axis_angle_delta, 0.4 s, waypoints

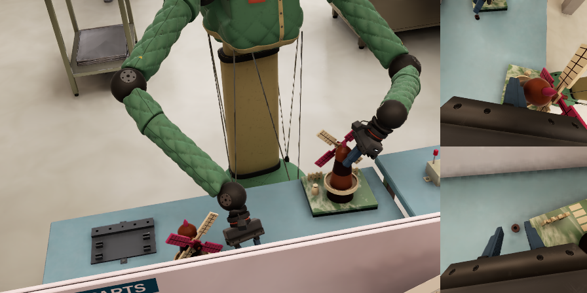R 998 -363 64, 62 8 -78, 13 -99 0, 45. L 837 13 212, -10 -58 -81, -98 17 0, 0. Base. Camera 1935 -626 1269, -77 16 -61, 27 96 -8

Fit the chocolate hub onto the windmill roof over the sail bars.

right position: 1.5 0.2 -4.6; rotation: -0.45 -0.89 -0.01 0.7
left position: 0.0 0.1 0.0; rotation: 0.74 -0.29 -0.61 0.1; gripper: 0.0
base: 0.0 0.0 0.0
